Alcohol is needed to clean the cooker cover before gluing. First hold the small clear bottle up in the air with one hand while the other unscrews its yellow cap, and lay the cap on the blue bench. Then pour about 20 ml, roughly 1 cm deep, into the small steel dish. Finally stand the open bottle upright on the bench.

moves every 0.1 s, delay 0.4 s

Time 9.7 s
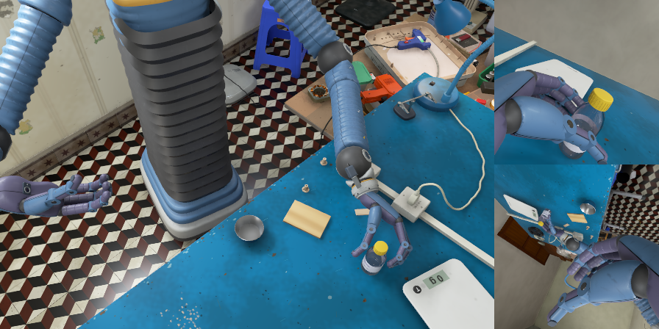C552 R438636345591459506537587531055t515506644i523577642m506577642r490577637e332700427 L575714353468535412407506536060t515496644i523421642m506421642r490420637e574711531

L500498502t500499500i500501500m500501500r500505500
Lt501489502i499505499m500502499r500504500
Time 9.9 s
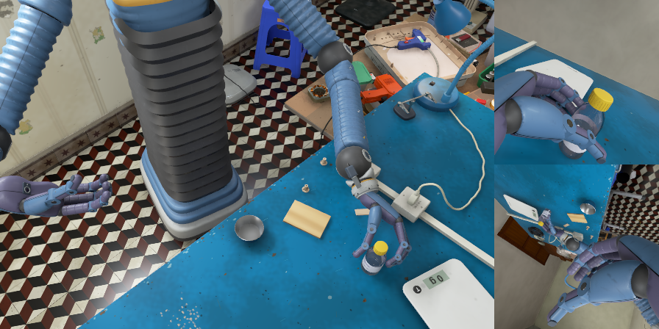C552 R438636345591459506537587531055t515506644i523577642m506577642r490577637e332700427 L575714353468535412407506536054t515493644i523425642m506425642r490424637e574711531

Lt501479502i499511497m500505498
Lt501471501i498515496m500508497r500504499
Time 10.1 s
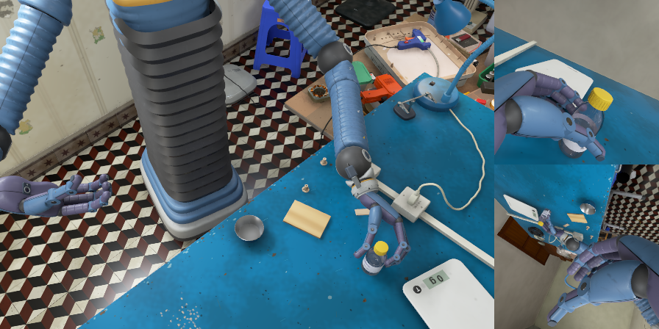C552 R438636345591459506537587531055t515506644i523577642m506577642r490577637e332700427 L575714353469536412407506536051t515492644i523426642m506426642r490426637e574711531

Lt500476500i499516495r500505499
Lt500477500i498519495m500511497r500506498
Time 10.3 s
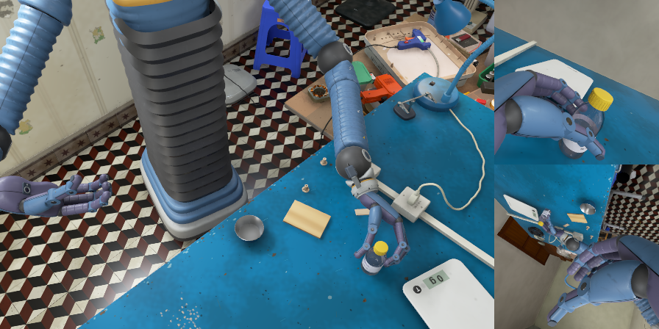C552 R438636345591459506537587531055t515506644i523577642m506577642r490577637e332700427 L575714353469535412407506536049t515491644i523426643m506427642r490430638e574712531

hold
hold
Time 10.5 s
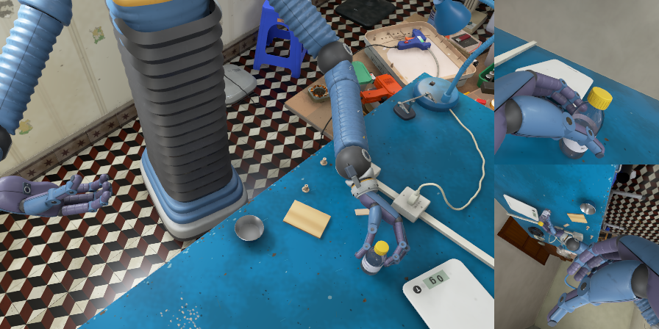C552 R438636345591459506537587531055t515506644i523577642m506577642r490577637e332700427 L575714353469535412407506536044t515486645i523426642m506427642r490430638e574712531

R502498502501500500500 L500497501
R503499503503501501500 L500495501
